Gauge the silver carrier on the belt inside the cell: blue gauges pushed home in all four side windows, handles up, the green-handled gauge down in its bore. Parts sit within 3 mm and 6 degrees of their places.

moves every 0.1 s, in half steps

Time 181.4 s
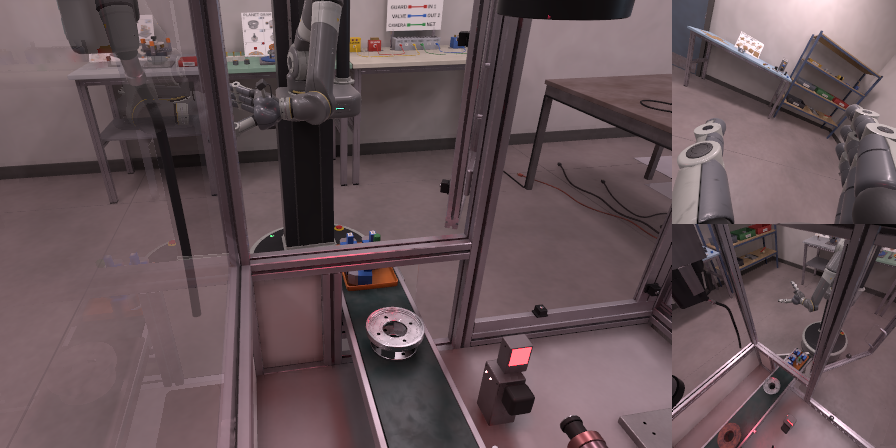C530 R417586556400507497494458591152t500408676i530590678m500590678r470590678e494494604

hold
Ri500503499r500503499
Ri500513494r500513494
Ri500520490r500520490
Ri500528482r500528482
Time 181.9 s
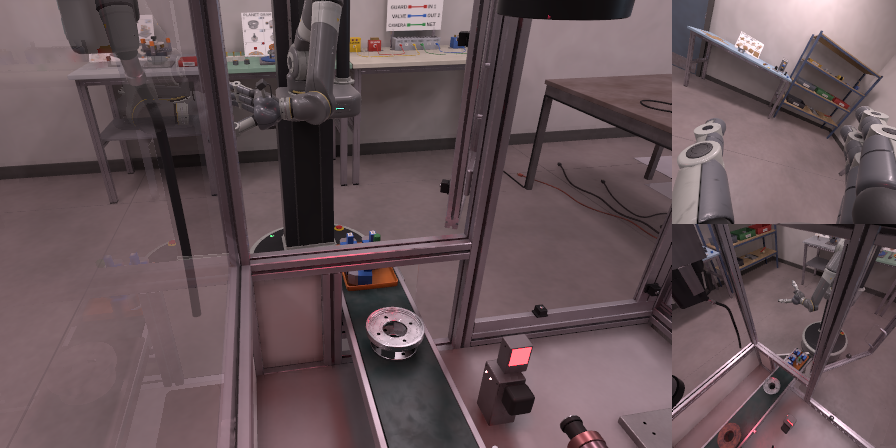C530 R417586556400507497494458591152t500408676i530605672m500590678r470605672e494494604

Ri500522485r500522485
Ri500515489r500515489
Ri500508494r500508494
hold
Rt500501500m500499500
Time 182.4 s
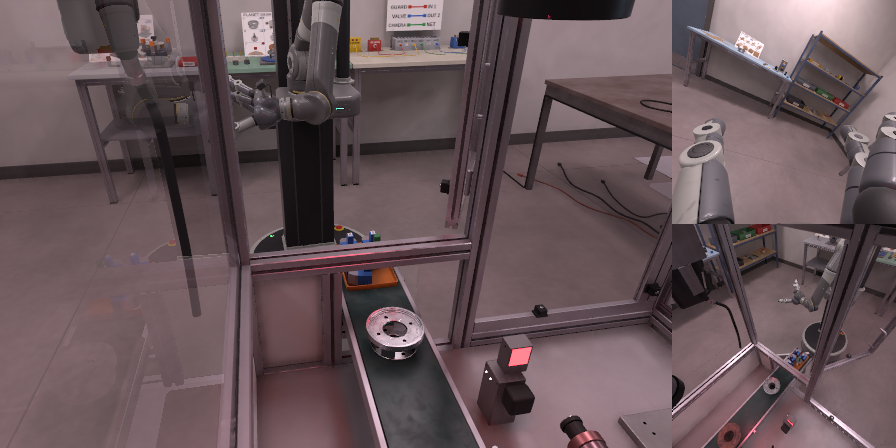C530 R417586556400507497494458591152t500407676i530624657m500590678r470624657e494494604

R511502493498496496500t500509500m500491500
R527508481498490490500t500512500m500488500
R548512467497482485500t500511500m500489500
R567518454496474476500t500509499m500490499
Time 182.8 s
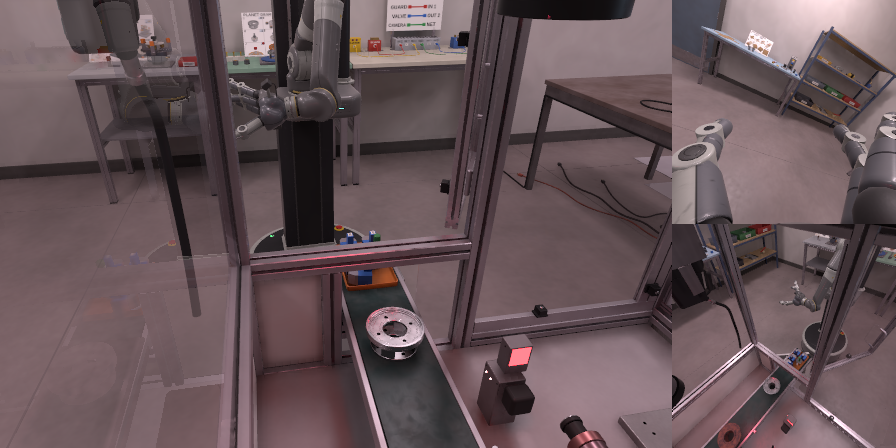C530 R422588552402513489485460590137t500418676i530624658m500579679r470624658e495492607

R581522443497468469500t500508499m500489499
R589524436500462466500t500507500m500489500
R594526430504458464500t500507500m500488500
R594528430507458464500t500507500m500488500
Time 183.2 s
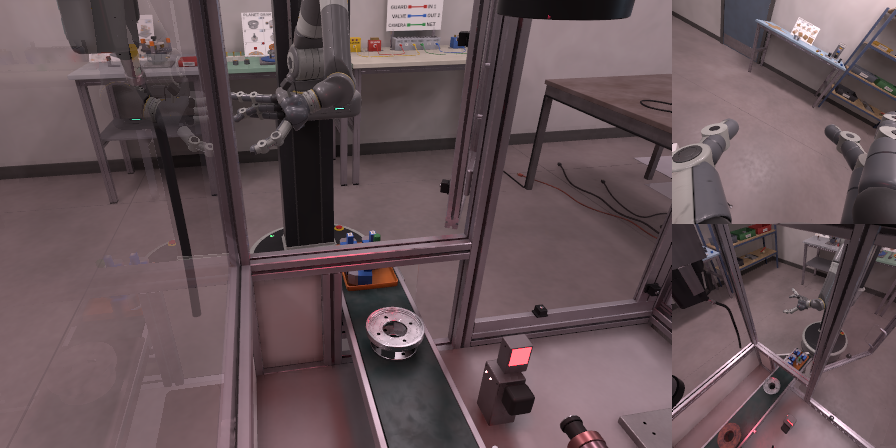C530 R442594538414536464452467582116t500426676i530624658m500566678r470624658e492486615

R594528430509458464500t500507500m500488500
R594528430515456463500t500508500m500488500
R594526427517454464500t500508500m500488500
R593526426520454467500t500509500m500488500
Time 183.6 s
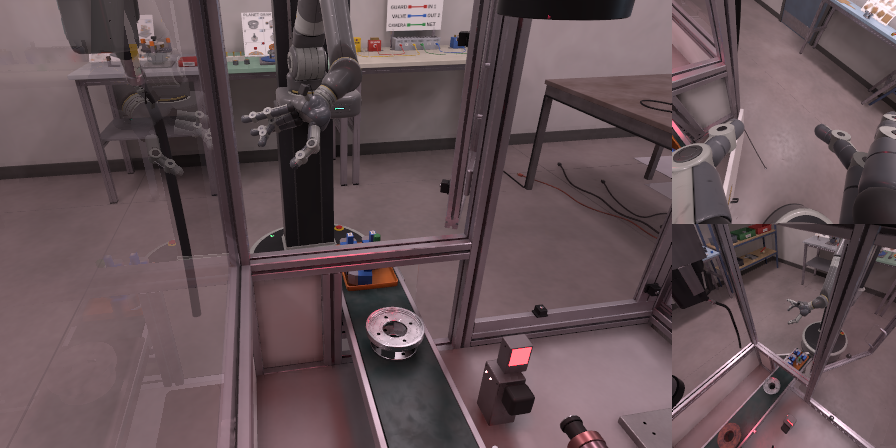C530 R464601522441560446423476559094t500434676i530623658m500551678r470624658e487483619

R586524431523456470500t500510500m500488500
R578524437523458475500t500510500m500488500
R571522442522462477500t500510500m500488500
R567520444522464480500t500509500m500490500e456520459
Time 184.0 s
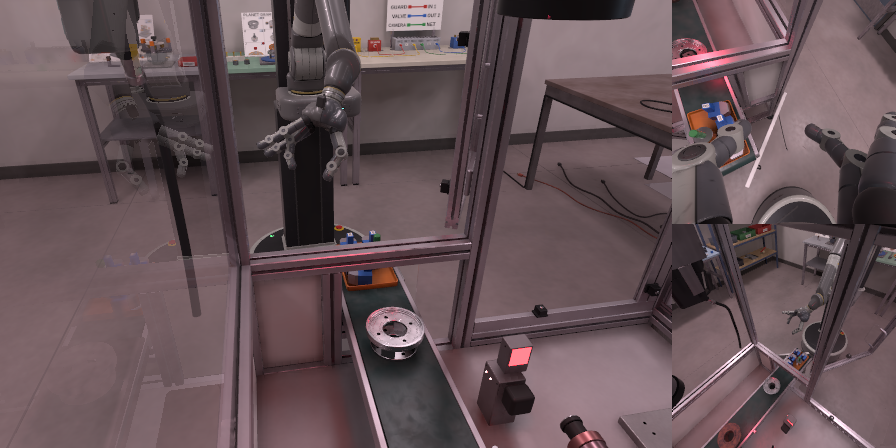C530 R483607508470578445406484529070t500444676i530623658m500537678r470624658e482485615

R565518444521464484500t500511500m500495500
R565520444523464485500t500511500m500496500
R571524440527462486500t500512500
R575526435530460486500t500512499
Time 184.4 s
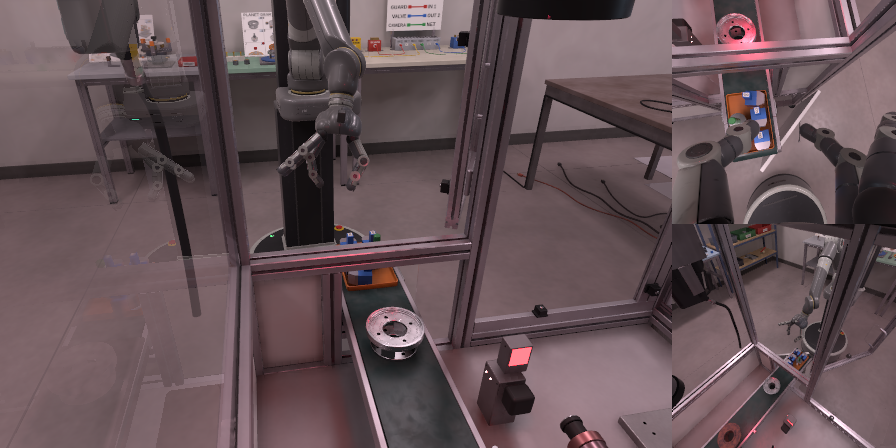C530 R496610498489587453401490505054t500454676i530623658m500532678r470624658e471493601

R571524440527460489500t500502499m500497499e435592409
R563520446525464492500t500510498i500499501m500484496r500499501e451600415
R546516460519474495500t500505500i500501499m500501500r500501499e471586434
R529512475514482496500t500504500m500503501e482564456
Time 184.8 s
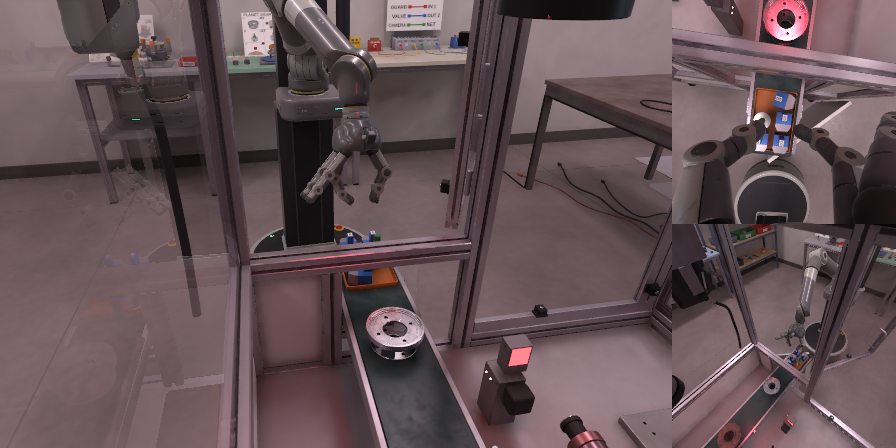C530 R513616485505596473403498474034t500465675i530623659m500522676r470623659e462513583

R515506489t500503501e487536478
Ri500502498m500504501r500502498
hold
hold
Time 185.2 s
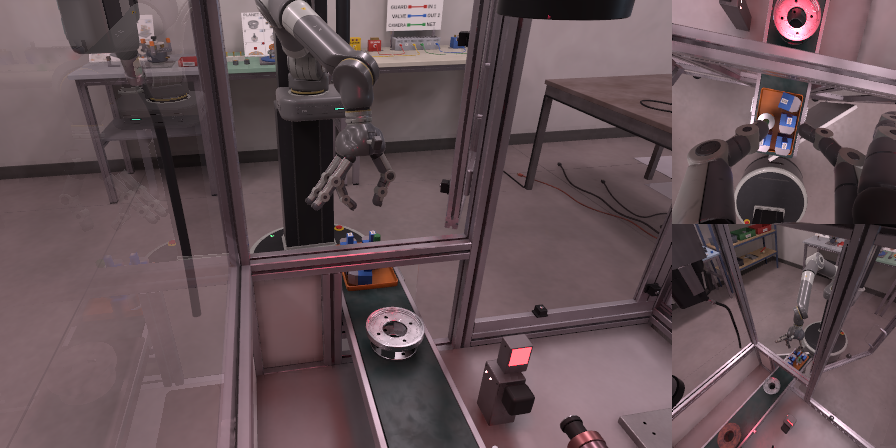C530 R515616484508597475404500470040t500467676i530623659m500530678r470623659e460518580

Ri500503497r500503497
B506500500
B518500500
B532500500
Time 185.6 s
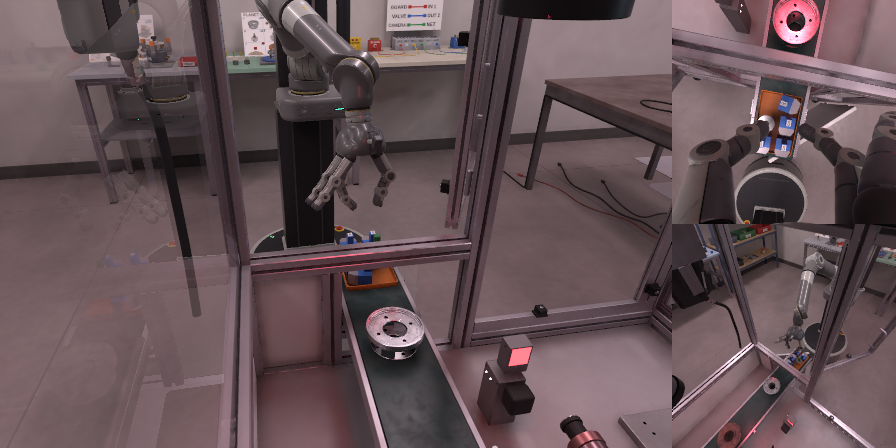C530 R515616481508596475404500471039t500468676i530622659m500530678r470622659e461518577

B545500500
B553500500
B558500499
B558500499
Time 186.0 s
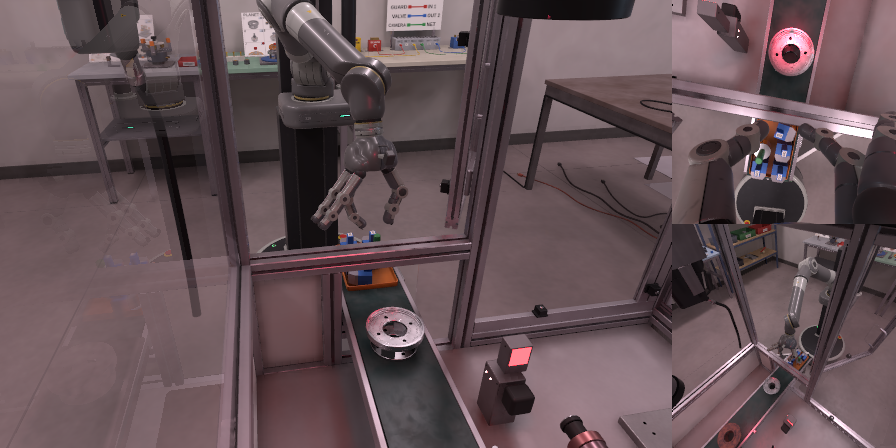C530 R519616459508597475404500471039t500468676i530622659m500530678r470622659e465518556

B554500500
B547500500
B536500500
B522500500
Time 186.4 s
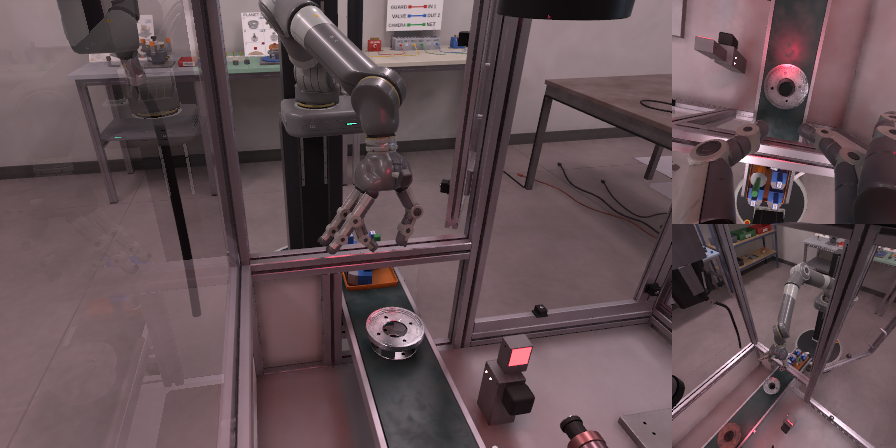C530 R524617438508597476404500471039t500468676i530622659m500530678r470622659e469518535

hold
hold
hold
hold
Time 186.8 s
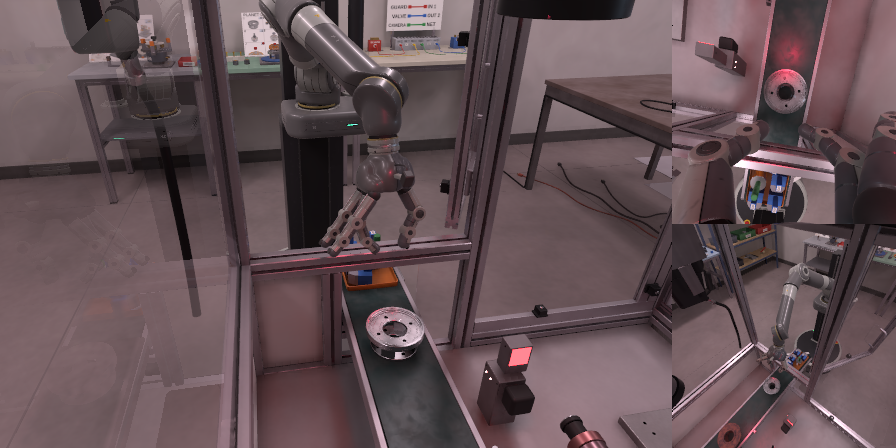C530 R524616437508597475404500471039t500468676i530622659m500530678r470622659e470518534

R499524502506500502500e496524486
R498548506515498504500e494554469
R496576505522498505500e496586455
R496598505526498509500e507610451
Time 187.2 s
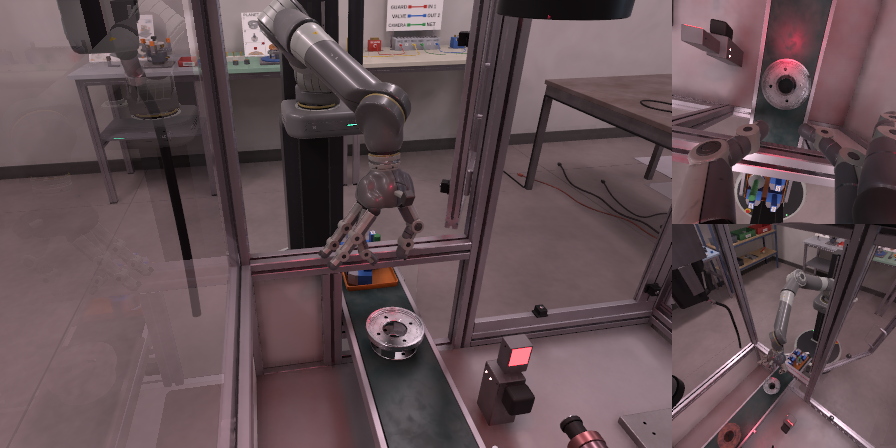C530 R523626438505599485405500470040t500468676i530622659m500530678r470622659e469529528

R496612507525498508500e520612454
R499616507520498507500e531600466
R498600506512500505500e516584477
R500576500e502562488
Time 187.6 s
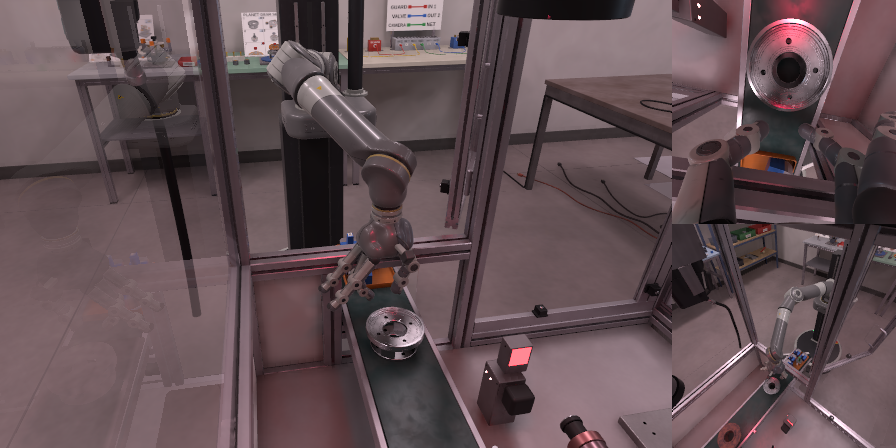C530 R523650439500600501405501469040t500468676i530622659m500530678r470622659e474551520

R498548493496500499500
R503524487491500498500
R504508480487500497500
R505502475485500496500
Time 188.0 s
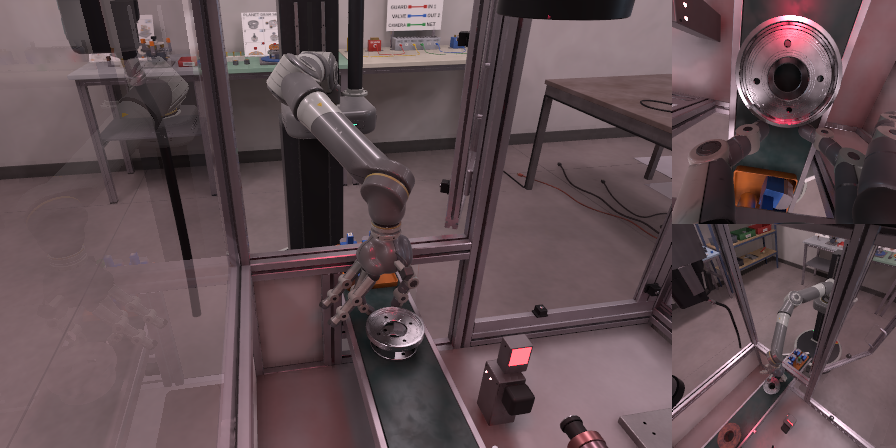C530 R523657437502600496405500469040t500468676i530622659m500530678r470622659e473556519

R503500474485500496500
R505498473485500496500
R504498480
Rt500501499
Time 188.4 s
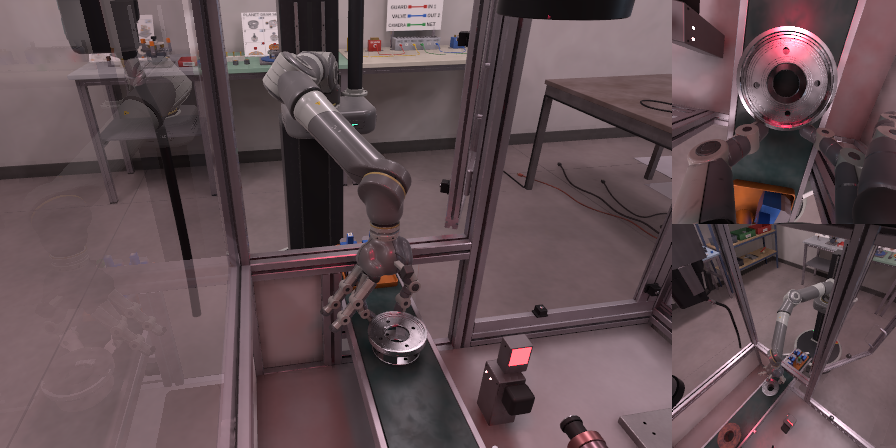C530 R524657432504599488405500468042t500466676i530622659m500531678r470622659e471555519

hold
Rm500498499
R501496498t500497499m500503499
R499486504t500496499m500504499
R497472510t500505499i500502498m500493498r500502498
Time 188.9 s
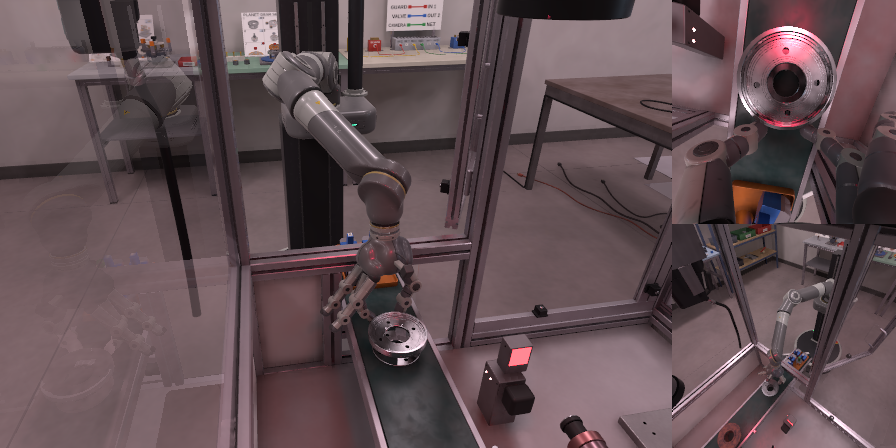C530 R524656432504599487405500468046t500464675i530622659m500533678r470622659e471554520

R497454510500492500500t500518496i500499501m500474493r500499501
R498442506500480500500t500529491i500496504m500458484r500495504
R500430503503462500500t500500501i500503497m500503502r500503497
R499422504504442501500t500498503m500511506
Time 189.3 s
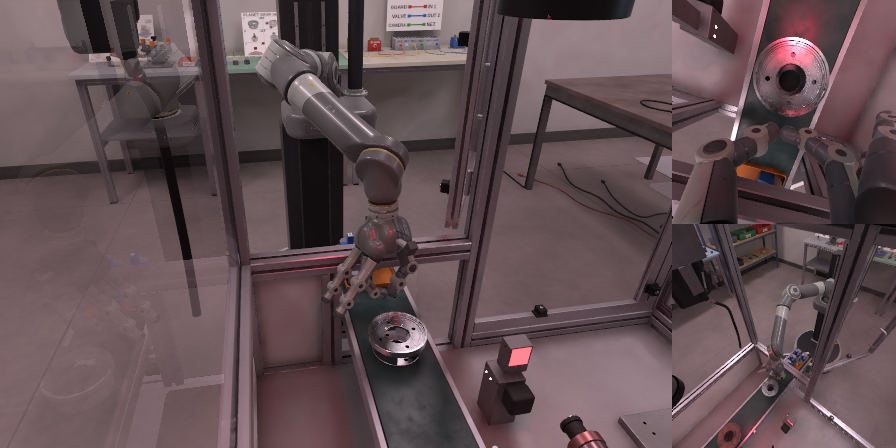C530 R523644434506599488411500454000t500483671i530619662m500504669r470619662e467548521

R498410509503424503500
R499406517505410504500
R499420538505404504500
R500446562505404504500
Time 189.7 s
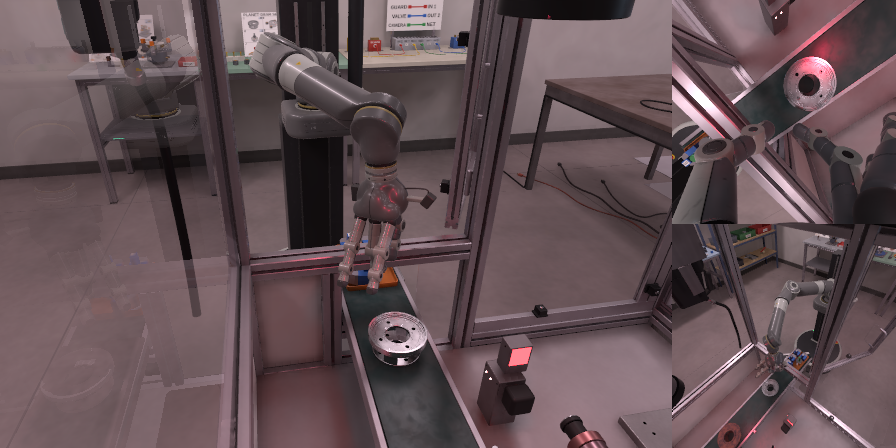C530 R523625439509599495458499409024t500475675i530624657m500522678r470624657e462544523

R500472588503404505500
R501490605503404505500e437496523
R501498615502404504500e434504523
R499502617502404504500e438512521
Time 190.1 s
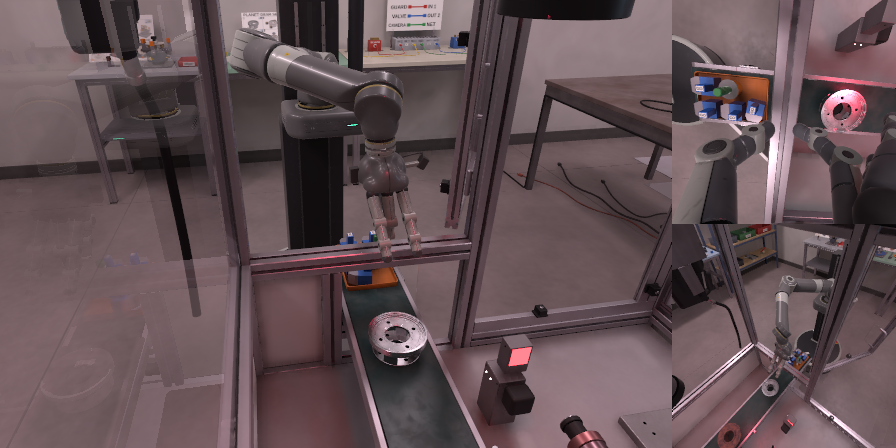C530 R523621460507600501530499405024t500475676i530624657m500522678r470624657e448542529

R501510615501404506500
R502520613501402506500
R500536609501402506500
R501548605500406503500e460562508
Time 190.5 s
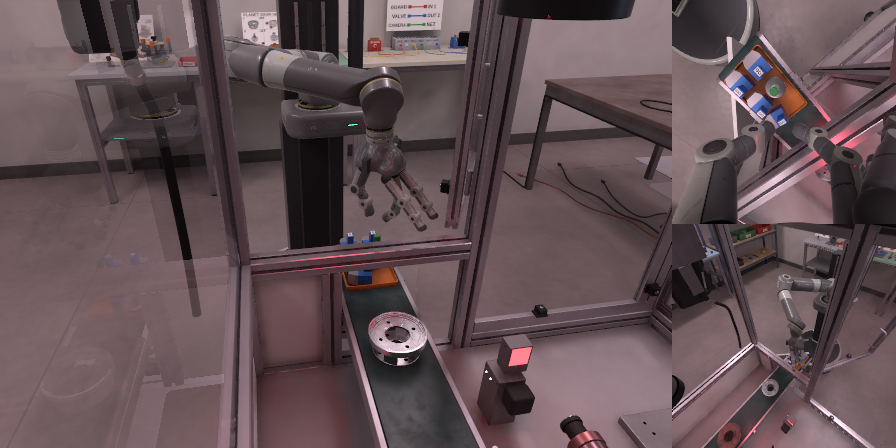C530 R523625485502600501587499450024t500475676i530624657m500522678r470624657e436547533

R500554594499412502500e462572508
R502554579499424502500e471566507
R501556561499442502500e485562503
R502556541502460501500e492556501
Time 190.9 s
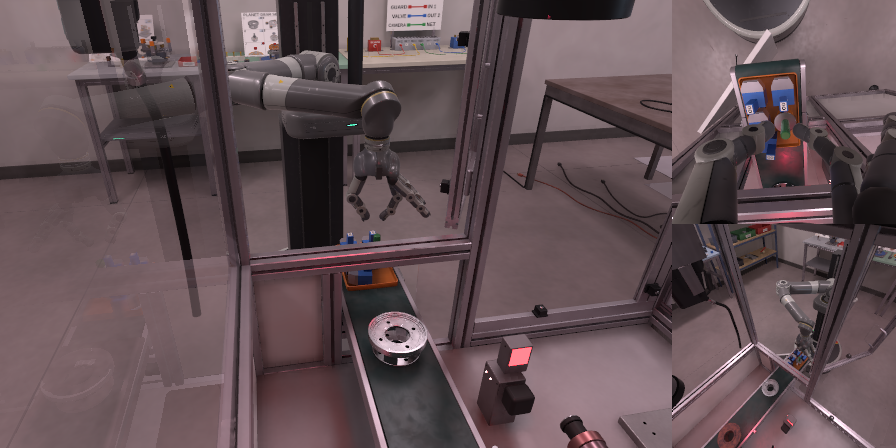C530 R523636502500600500600500506024t500475676i530624657m500522678r470624657e429562534

R501548521502480501500e494544501
R499536507
R499518502
hold
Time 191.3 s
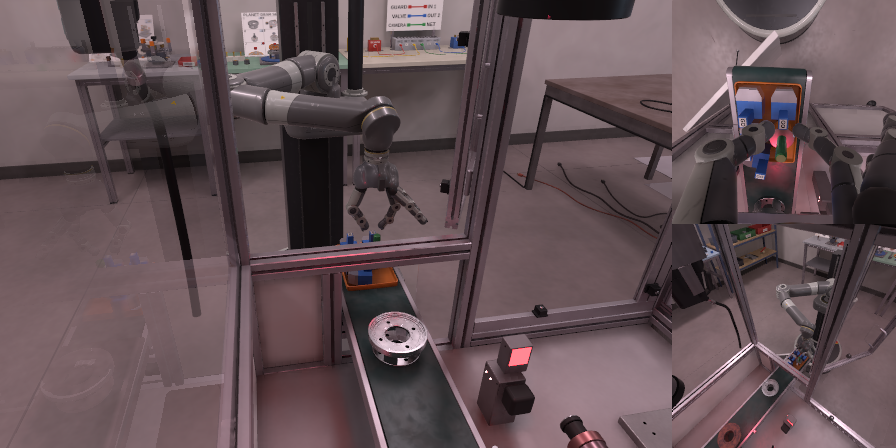C530 R523644505500600500599500515024t500475676i530624657m500522678r470624657e429569534

hold
R498522499
R498544496500498497500t500503500m500497500
R498546496t500504500m500496500e496542505
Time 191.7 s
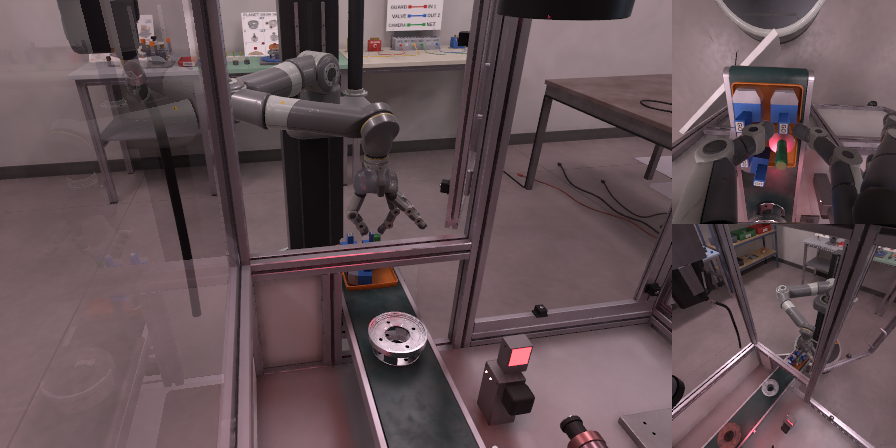C530 R522649504500600500599500516023t500476676i530624657m500522678r470624657e429573534

R498534499t500504500e500534503
R499518502t500504500m500496500
Rt500504500m500496500
R500500500t500504500m500496500
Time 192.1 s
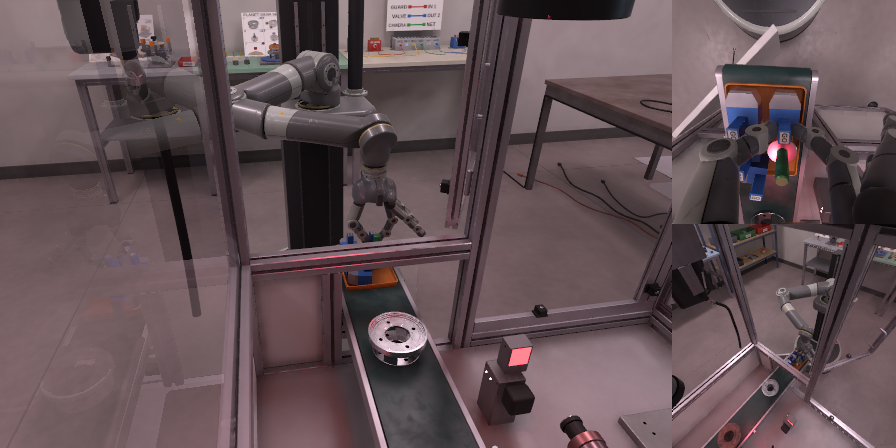C530 R522654504501600500599499516015t500480676i530624657m500518678r470624657e428577535

Rt500504500m500501500
Rt500509497i500497502m500485494r500497503
Rt500519491i500493506m500469484r500493506
Rt500527485i500493506m500457474
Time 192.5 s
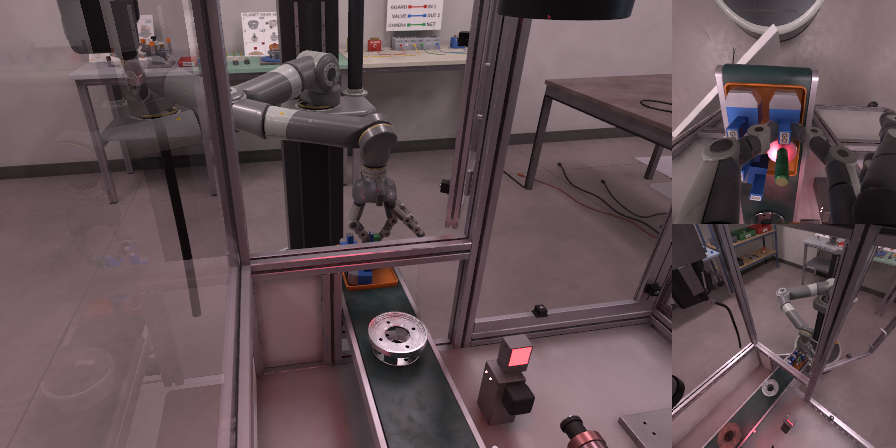C530 R522654504501600500599499516010t500483675i530620660m500516677r470621660e428577535

Ri500492506r500492506
Rt500527486i500492506m500458475r500492506
Ri500492506r500492506
Ri500492505r500492505
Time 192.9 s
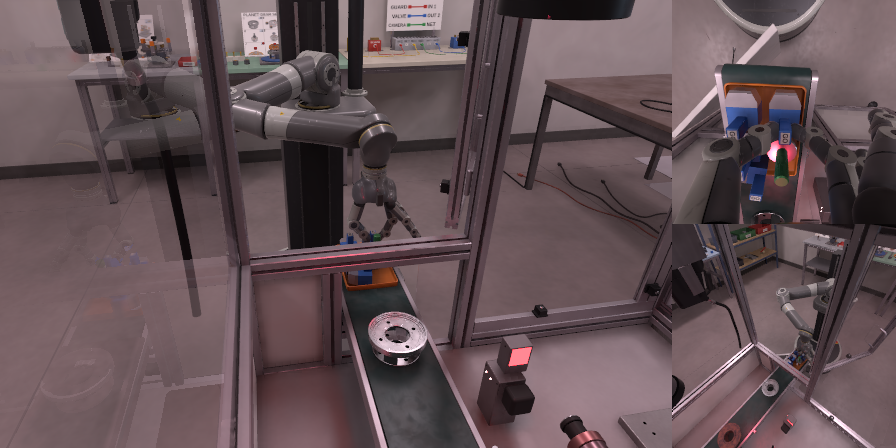C530 R522654504501600500599499516009t500484675i530611667m500516677r470612667e428577535

Ri500492505r500492505
R500486500i500492505r500492505
R500466500i500492505r500492505
R500442500i500492504r500492504
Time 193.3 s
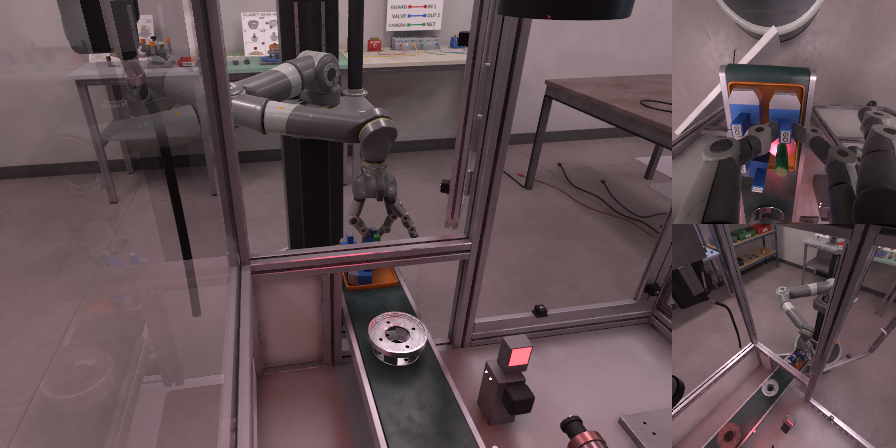C530 R522649504501600500599499516009t500484675i530602673m500516677r470602673e428574535

R498422499502504501500
R499416494502514501500e503434500
R500428487500530500500i500496502r500496502e504444501
R498436477500548500500
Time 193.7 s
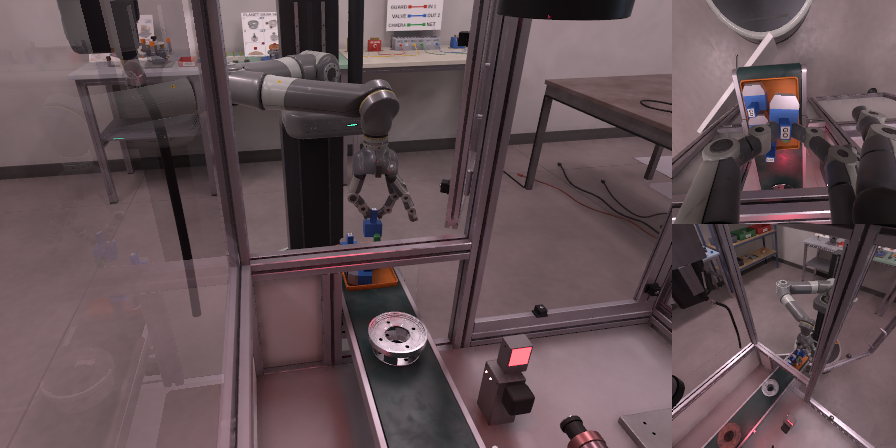C530 R522633502501600499600499499009t500484675i530596676m500516677r470597676e428561535

R497432469499562502500
R498430465499574502500e519408508
R498426462499580502500e524410512
R496432455499582502500
